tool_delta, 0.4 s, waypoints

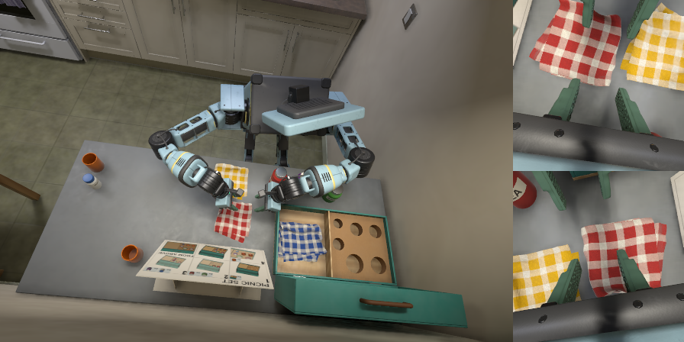R 47 1004 332, 48 88 -5, -5 -3 -100, 50. L 143 1004 330, -49 87 -1, 4 3 100, 50. Base. Camera 1111, 12 90 43, 99 -13 0

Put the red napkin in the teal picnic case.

R438490518499500501500 L516509561500500501500 B500500500
